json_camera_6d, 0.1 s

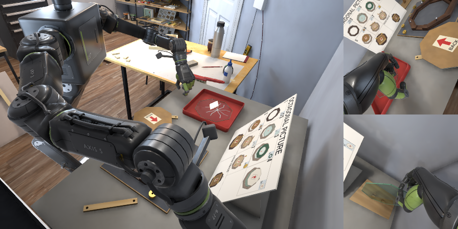R 78 235 350, -4 77 64, 82 39 -42, 0, tips 18 38 106, 19 50 108, 7 45 63, -10 42 56, -22 41 51. L 48 -108 987, -4 77 64, -41 -60 69, 26, tips 17 -19 106, 16 -76 108, 6 -44 74, -10 -40 66, -22 -39 60. Base. Camera 632, 4 -77 -64
{"right": {"position": [0.078, 0.235, 0.350], "rotation": [0.576, -0.507, 0.641, 0.817, 0.391, -0.424], "gripper": 0.000, "thumb": [0.018, 0.038, 0.106], "index": [0.019, 0.050, 0.108], "middle": [0.007, 0.045, 0.063], "ring": [-0.010, 0.042, 0.056], "little": [-0.022, 0.041, 0.051]}, "left": {"position": [0.048, -0.108, 0.987], "rotation": [-0.913, 0.231, -0.336, -0.406, -0.596, 0.693], "gripper": 0.026, "thumb": [0.017, -0.019, 0.106], "index": [0.016, -0.076, 0.108], "middle": [0.006, -0.044, 0.074], "ring": [-0.010, -0.040, 0.066], "little": [-0.022, -0.039, 0.060]}, "base": [0.000, 0.000, 0.000]}

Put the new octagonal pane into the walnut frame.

{"right": {"position": [0.079, 0.234, 0.350], "rotation": [0.576, -0.507, 0.642, 0.817, 0.392, -0.424], "gripper": 0.001, "thumb": [0.020, 0.052, 0.098], "index": [0.022, 0.036, 0.098], "middle": [0.007, 0.045, 0.063], "ring": [-0.010, 0.042, 0.057], "little": [-0.021, 0.041, 0.051]}, "left": {"position": [0.048, -0.108, 0.987], "rotation": [-0.913, 0.231, -0.336, -0.406, -0.596, 0.693], "gripper": 0.026, "thumb": [0.016, -0.019, 0.106], "index": [0.016, -0.076, 0.108], "middle": [0.006, -0.044, 0.074], "ring": [-0.010, -0.040, 0.066], "little": [-0.021, -0.039, 0.059]}, "base": [0.000, 0.000, 0.000]}
